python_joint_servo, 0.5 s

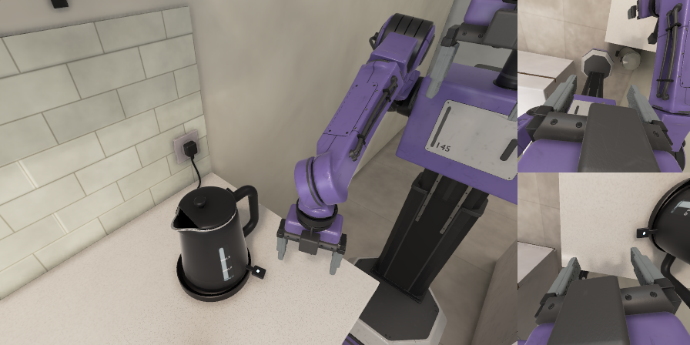R joints 136 -12 2 73 28 -73 2, 596 -152 135, 0 0 -100, 40 -91 0, 94. L joints 156 -6 52 55 34 -134 96, 423 -30 459, 0 0 -100, 0 -100 0, 94. Torso joints 789. Camera 908 2 634, -57 -52 -63, -68 74 0
right.servo_j([2.366, -0.201, 0.034, 1.280, 0.487, -1.266, 0.038])
right.gripper.move(0.094)
left.servo_j([2.730, -0.102, 0.915, 0.952, 0.589, -2.334, 1.680])
left.gripper.move(0.094)
torso.move(0.789)

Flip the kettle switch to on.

finish()
